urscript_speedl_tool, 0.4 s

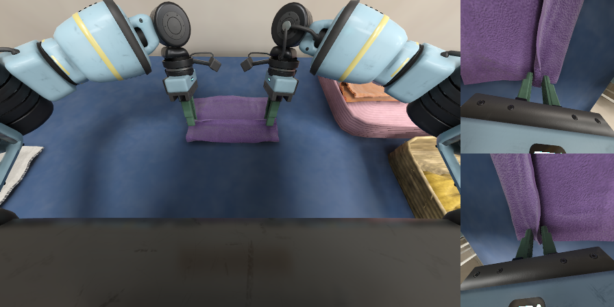R 113 344 304, -7 92 -38, -1 38 93, 18. L -112 344 304, 6 92 -38, -1 -38 -93, 20. Base. Head 0 61. Camera 374, 0 88 48, 100 0 0

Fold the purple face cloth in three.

speedl(in_tool([0.000, 0.034, -0.007, -0.45, -0.07, -0.01]), a=5) # right
rq_move(206) # right
speedl(in_tool([0.001, -0.037, -0.005, 0.43, -0.06, 0.01]), a=5) # left
rq_move(208) # left
set_base([0.000, 0.000, 0.000])
set_head([0.00, 0.00])
